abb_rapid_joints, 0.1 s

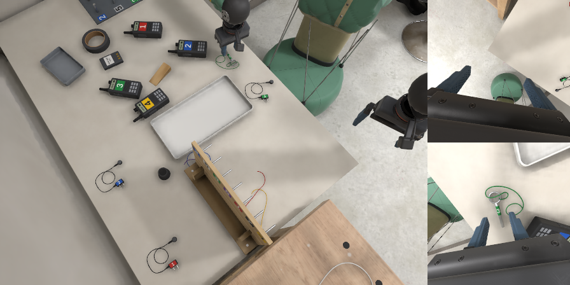R joints 112 58 -110 131 99 -86 12, 564 -240 43, -4 -7 -100, 85 -52 0, 42. L joints 113 57 -96 111 106 -98 54, 696 297 202, 0 0 -100, 0 -100 0, 110. Torso joints 462. Camera 1172 72 916, -28 -18 -94, -53 85 0
T_ROB_R: MoveAbsJ [112.4,57.9,-109.9,131.4,99.0,-86.1,12.4], vmax, fine, tool0;
T_ROB_R: g_MoveTo 41.7;
T_ROB_L: MoveAbsJ [112.8,57.1,-95.6,110.9,106.1,-98.0,54.4], vmax, fine, tool0;
T_ROB_L: g_MoveTo 110.0;
Set_torso [462.3];

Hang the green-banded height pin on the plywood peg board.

T_ROB_R: MoveAbsJ [111.0,57.7,-110.6,131.6,97.1,-85.4,12.8], vmax, fine, tool0;
T_ROB_R: g_MoveTo 25.7;
